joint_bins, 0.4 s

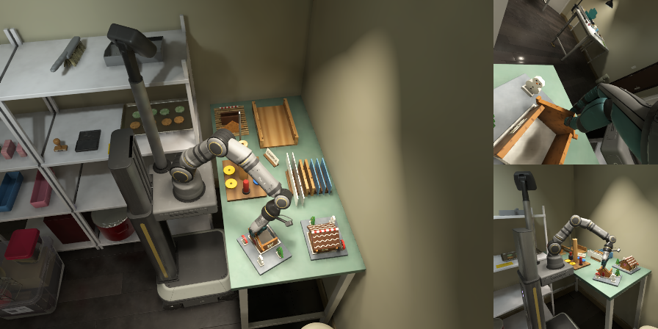R joints 20 36 -20 91 -18 81 126, 318 -291 953, -6 9 -99, -94 -34 3, 2, tips 13 29 105, 13 50 106, 6 38 55. Torso joints 572. Base. Camera 176 -985 2243, 10 64 -77, 99 -17 -1

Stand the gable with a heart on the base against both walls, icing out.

123 112 126 129 123 140 121 23 128 126 128 128 129 128 128 128 131 128 128 128 128
